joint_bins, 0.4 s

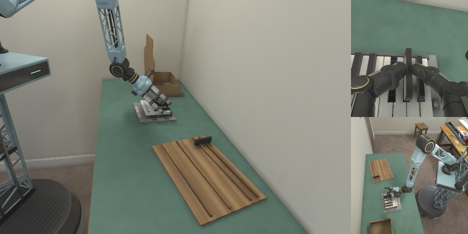R joints -30 48 15 121 32 -44 61, 647 436 85, 71 27 -65, 44 -89 11, 3, tips 0 -15 175, 30 95 176, 0 12 177, -30 98 175. Torso joints 579. Base. Camera 879 -593 555, -12 87 -47, 98 18 10

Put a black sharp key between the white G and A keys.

123 124 122 120 149 158 110 0 128 128 128 128 128 128 128 128 128 128 128 128 128 128 128 128
